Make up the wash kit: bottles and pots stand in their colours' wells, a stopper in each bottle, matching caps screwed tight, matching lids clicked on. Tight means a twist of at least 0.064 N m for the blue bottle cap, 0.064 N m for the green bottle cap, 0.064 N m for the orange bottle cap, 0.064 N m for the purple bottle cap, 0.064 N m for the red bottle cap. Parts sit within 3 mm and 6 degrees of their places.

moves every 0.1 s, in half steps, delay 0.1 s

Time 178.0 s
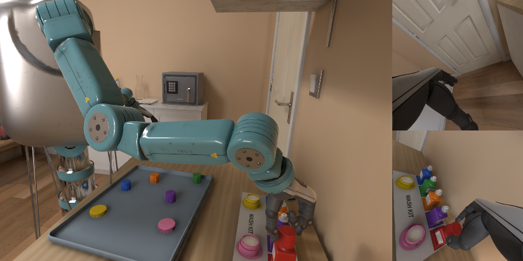C516 R541574345500600500587501549024t515520624i515574625m506543574e461524362 L426591571500600500407500462096t515512623i521394624m504394625e334522562

R498498500502448500500
R498498498500474500500
hold
R500500500
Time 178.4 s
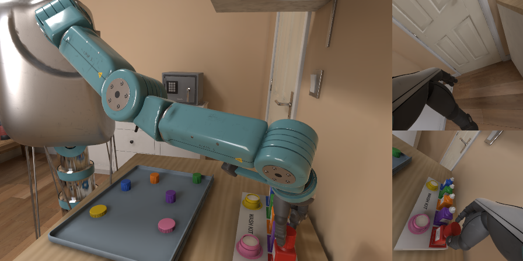C516 R541574345500600501568499574024t515520624i515574625m506543574e468514361 L426591571500600500407500462096t515512623i521394624m504394625e334522562

hold
R500500500500502500500t500505500i500495500
R500500500500504500500t500510500i500490500
R500500500500510500500t500512500i500488500
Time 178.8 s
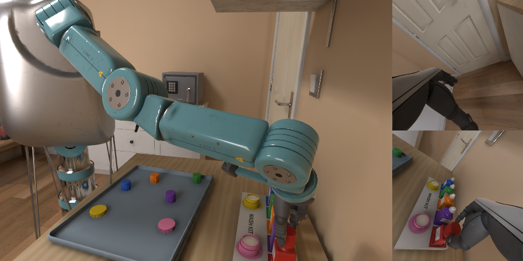C516 R541574345500600501568499573020t515522624i515571625m506543574e468514361 L426591571500600500407500462096t515512623i521394624m504394625e334522562

R500500500500520500500t500501500i500498500
R500502500500538500500t501506498i501493498m500500499
R500502500500564502500t502513496i503486495m500500497
R500502502500584502500t503518495i503483495e438578534
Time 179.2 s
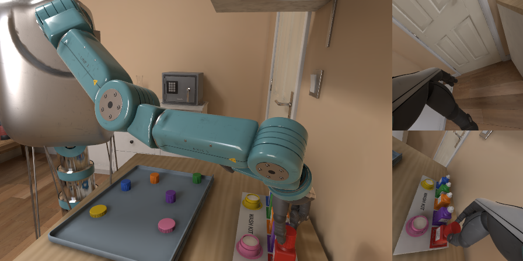C516 R541574345500600500582500557014t514526624i515566625m506543574e459525362 L426591571500600500407500462096t515512623i521394624m504394625e334522562

R500500502500598500500t502517495i502485495m500500497
R500500500500606500500t502519495i502483495m500500497
R500500500500610500500m500500497e487548575
R500500500500612500500m500500497
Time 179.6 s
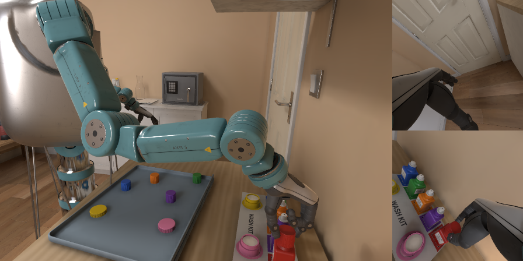C516 R541574345499600501599501488013t514527624i516566625m506543569e452538374 L426591571500600500407500462096t515512623i521394624m504394625e334522562

R502500502500612500500
R502500502498610502500t503518495m500500497
R502500502498610502500
R502500502500610502500m500500497
